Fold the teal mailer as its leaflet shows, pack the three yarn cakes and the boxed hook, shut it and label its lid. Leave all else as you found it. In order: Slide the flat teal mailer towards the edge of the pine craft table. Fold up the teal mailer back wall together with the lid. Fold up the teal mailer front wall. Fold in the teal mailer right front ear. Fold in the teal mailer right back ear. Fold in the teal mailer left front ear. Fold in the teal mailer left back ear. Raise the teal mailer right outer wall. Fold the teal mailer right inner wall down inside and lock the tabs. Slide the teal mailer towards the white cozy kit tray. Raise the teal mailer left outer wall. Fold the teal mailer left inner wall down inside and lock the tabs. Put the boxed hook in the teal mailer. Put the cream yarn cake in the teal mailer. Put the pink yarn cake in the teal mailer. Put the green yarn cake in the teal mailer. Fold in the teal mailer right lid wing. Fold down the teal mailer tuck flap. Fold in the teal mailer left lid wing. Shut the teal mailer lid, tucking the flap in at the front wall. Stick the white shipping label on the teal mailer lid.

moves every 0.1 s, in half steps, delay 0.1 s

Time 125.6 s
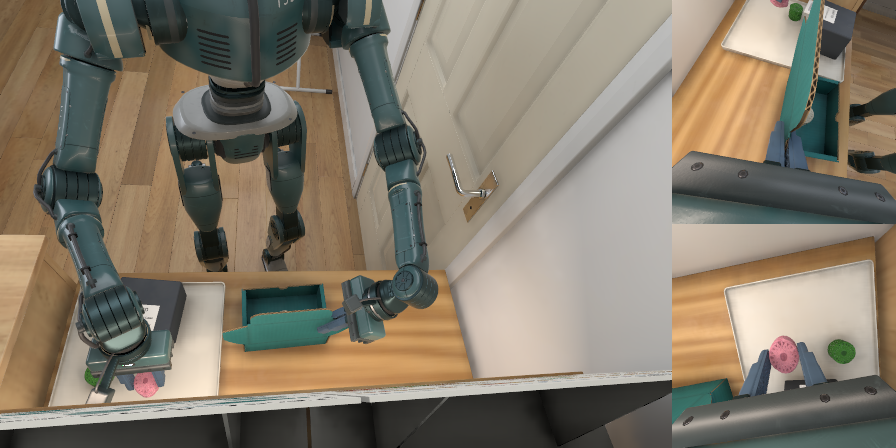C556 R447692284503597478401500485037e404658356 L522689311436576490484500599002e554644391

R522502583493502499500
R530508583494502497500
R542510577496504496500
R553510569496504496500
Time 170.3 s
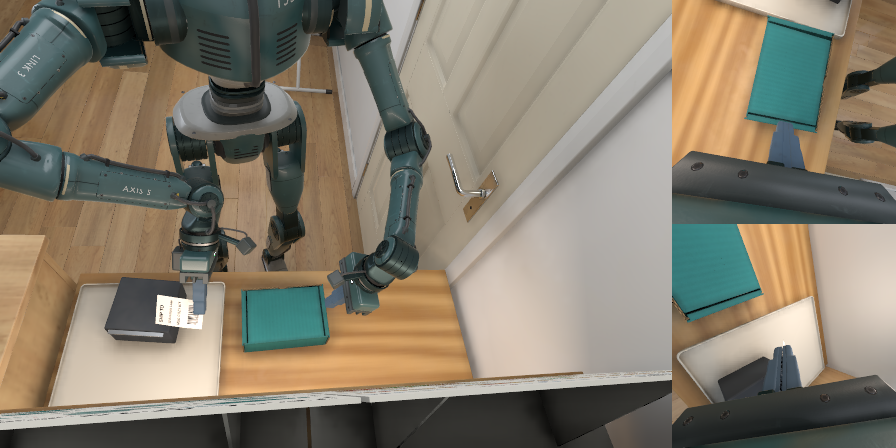C556 R467686315509577436512436424000e400605332 L527697326458591494486500599000e563651403

R548504522501440499500e469508509
R547506521500440500500e473504507 L500500500
R545506519500440500500e484494504
R544508521500440497500e479504507
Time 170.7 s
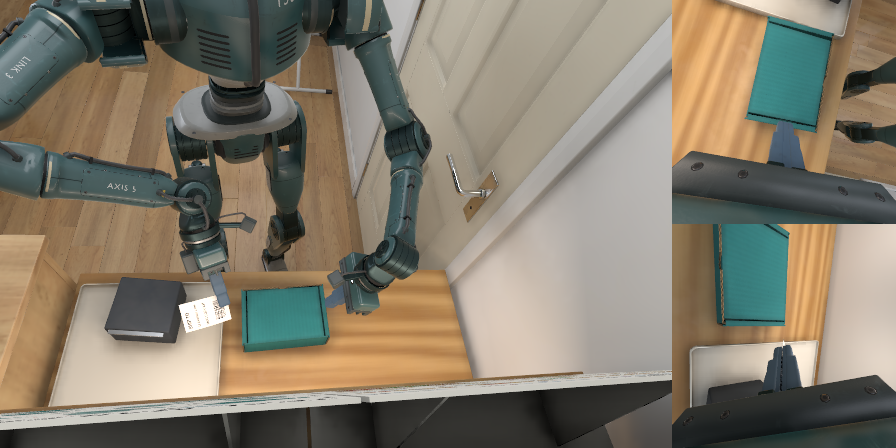C556 R478687320536577447544436437000e395606334 L527697326458591494486500599000e563651403

R543508519499440493500e477510509
R538512518497442489500e483504506
R535514518497442486500 L497500500
R533516515496444482500 L482498499500502497500
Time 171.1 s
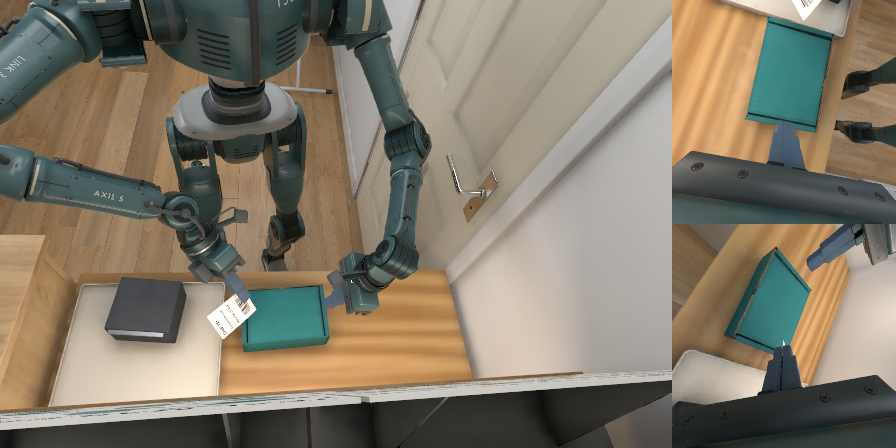C556 R487689324560573467563432463000e392607335 L527697326458591494486500599000e563651403

R531518514496446476500 L465494499501502493500
R528518514497446475500 L458490497501502493500
R527520515497444475500 L456492499501502493500
R527518518496444473500 L456492499500502492500
